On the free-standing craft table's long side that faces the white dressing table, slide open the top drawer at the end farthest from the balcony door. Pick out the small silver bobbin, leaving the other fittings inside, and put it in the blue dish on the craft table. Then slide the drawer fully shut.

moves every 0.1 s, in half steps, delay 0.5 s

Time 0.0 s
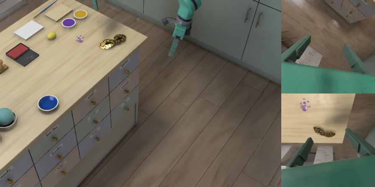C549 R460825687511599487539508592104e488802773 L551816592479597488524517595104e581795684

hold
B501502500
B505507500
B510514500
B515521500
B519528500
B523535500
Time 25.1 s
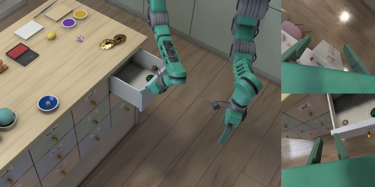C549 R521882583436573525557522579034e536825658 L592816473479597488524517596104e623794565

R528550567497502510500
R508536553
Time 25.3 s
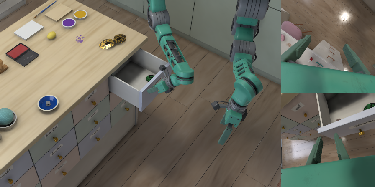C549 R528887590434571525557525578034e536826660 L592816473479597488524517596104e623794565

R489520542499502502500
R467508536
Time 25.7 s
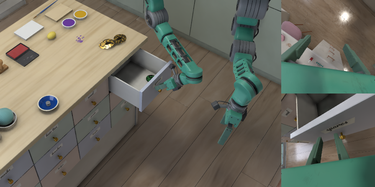C549 R537899605428566524556533576034e533828666 L592817473479597488524517596104e623794565

R413502565
R409502569
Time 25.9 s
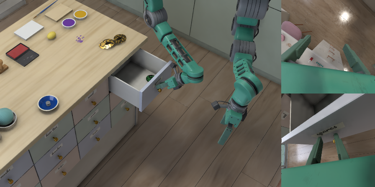C549 R536901610428565524556534576034e531828668 L592816473479597488524517596104e623794565

R410502570
R411502569
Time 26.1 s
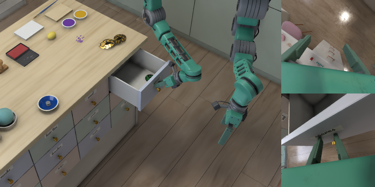C549 R532901612428566523556534576034e528828673 L593816472479597488524517596104e623794565

R410502570
R415502566
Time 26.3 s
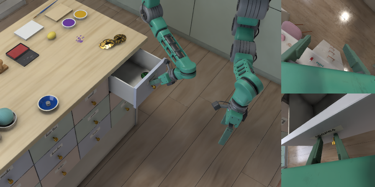C549 R524901618428566523556534576034e525826680 L593816473479597488524517596104e623794565

R423502561
R441502546
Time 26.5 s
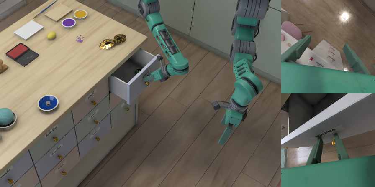C549 R515901625429566523556534576034e522824689 L593816473479597488524517596104e623794565

R457500535
R469500526
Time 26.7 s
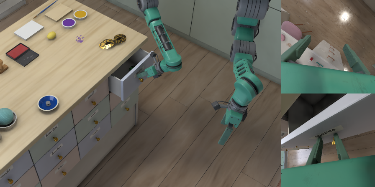C549 R507902631429566523556534576034e522821698 L593816473479597488524517596104e623794565

R475500523
R480500518
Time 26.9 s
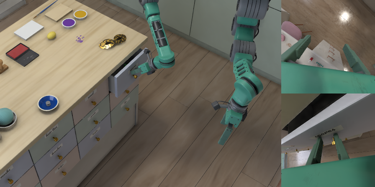C549 R499902637429566523556534576034e525818705 L592816473479597488524517596104e623794565

R484500516
R486500513
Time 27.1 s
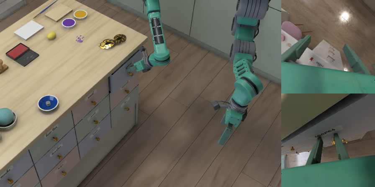C549 R495902640429566523556534576034e528816709 L593816473479597488524517596104e623794565

R487500514
R487500514
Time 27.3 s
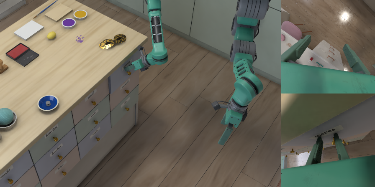C549 R493902642428566523556534576034e530815710 L593816473479597488524517596104e623794565

R485500514
R484500516
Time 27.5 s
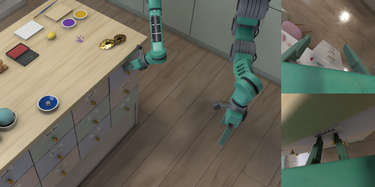C549 R491902643428566523556534576034e531815711 L593816473479597488524517596104e623794565

R481500517
R480500518
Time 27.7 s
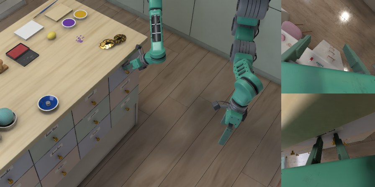C549 R491902643428566523556534576034e532815712 L593816473479597488524517596104e623794565

hold
R480500518502502504500
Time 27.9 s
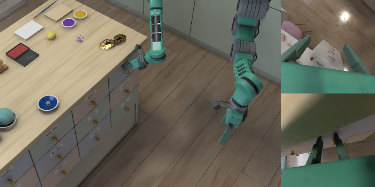C549 R491902643429566523556534576034e533814712 L593816472479597488524517595104e623794565

hold
R483500518502502504509
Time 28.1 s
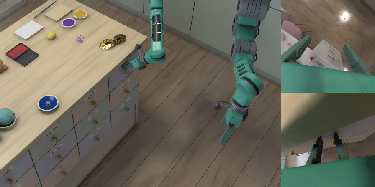C549 R491902643429566523556534576034e533814712 L593816472479597488524517595104e623794565

R495496509
R509490496502502504534
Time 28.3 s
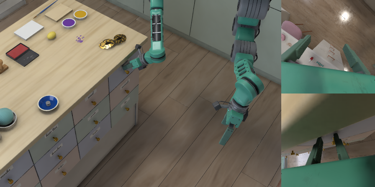C549 R491902643429567523556534576034e534814712 L593816472479597488524517595104e623794565

R538476471
R567464449502500501540
R577452439500500500540
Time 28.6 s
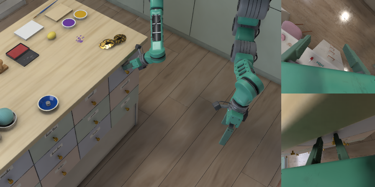C549 R491902643429566523556534576034e533814712 L593816472479597488524517595104e623794565

R571444446500502500540
R552452463500502500534
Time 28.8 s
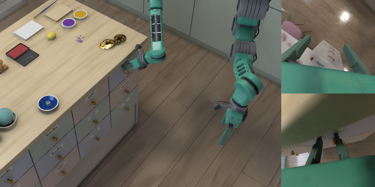C549 R491901643428566523556534576043e530815711 L592816473479597488524517596104e623794565

R535468476
R516484488
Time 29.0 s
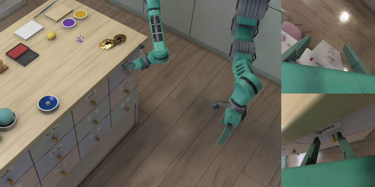C549 R498897638428565524555534576061e524816707 L592817473479597488524517596104e623794565

R506494494
hold
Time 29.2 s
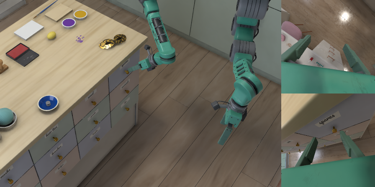C549 R506891632428565523556535576079e520818701 L592816473479597488524517596104e623794565

hold
hold
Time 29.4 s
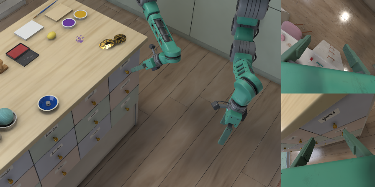C549 R510888630428565524556535575097e520818698 L592816473479597488524517596104e623794565

hold
hold
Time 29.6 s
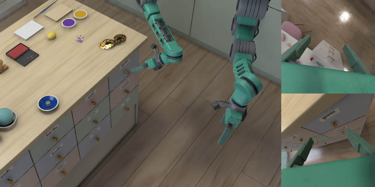C549 R510887629428565524556535575104e520819697 L592816473479597488524517596104e623794565

hold
hold
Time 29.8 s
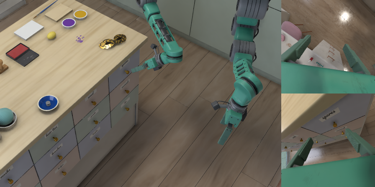C549 R510887629428565524556535575104e520819697 L592816473479597488524517596104e623794565

hold
hold
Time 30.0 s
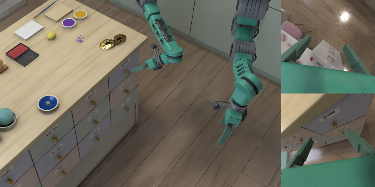C549 R510887629428565524556535575104e520819697 L592816473479597488524517596104e623794565

hold
hold
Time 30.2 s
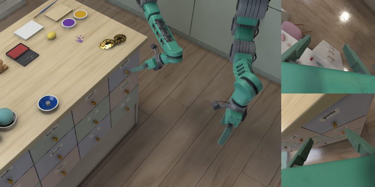C549 R510887629428565524556535575104e520819697 L592816473479597488524517596104e623794565

hold
